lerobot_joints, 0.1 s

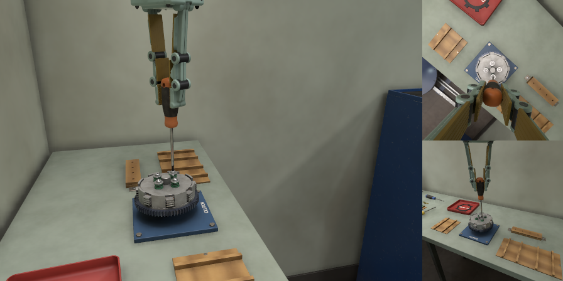R joints 3 32 100 0 47 -76, 793 -37 270, 1 0 -100, 96 -29 1, 31. Torso joints 153. Base. Camera 429 524 395, 41 -85 -32, -90 -44 0
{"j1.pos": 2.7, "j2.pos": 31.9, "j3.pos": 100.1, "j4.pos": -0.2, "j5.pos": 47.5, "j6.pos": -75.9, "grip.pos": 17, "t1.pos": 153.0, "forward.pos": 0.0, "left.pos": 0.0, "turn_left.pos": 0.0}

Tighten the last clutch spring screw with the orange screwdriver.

{"j1.pos": 2.8, "j2.pos": 32.1, "j3.pos": 99.9, "j4.pos": 0.1, "j5.pos": 47.7, "j6.pos": -55.8, "grip.pos": 12, "t1.pos": 152.9, "forward.pos": 0.0, "left.pos": 0.0, "turn_left.pos": 0.0}
